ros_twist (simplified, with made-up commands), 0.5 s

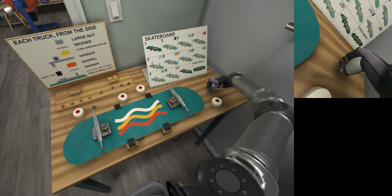R 449 -609 23, 0 0 -100, 97 -23 0, 3, tips 12 30 104, 14 54 105, 6 37 57, -8 34 52. Base. Head -25 52. Camera 119 -35 635, 56 -26 -79, -42 -91 0

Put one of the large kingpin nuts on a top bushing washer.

twist: {linear: {x: 0.000, y: 0.000, z: 0.163}, angular: {x: 0.00, y: 0.00, z: 0.00}}
gripper: {position: 0.000}
thumb: {thumb_x: 0.000, thumb_y: 0.000, thumb_z: 0.000}
index: {index_x: 0.000, index_y: 0.000, index_z: 0.000}
middle: {middle_x: 0.000, middle_y: 0.000, middle_z: -0.003}
ring: {ring_x: 0.000, ring_y: 0.000, ring_z: -0.003}
cmd_vel: {linear: {x: 0.000, y: 0.000}, angular: {z: 0.000}}
head: {pan: 0.00, tilt: 0.00}
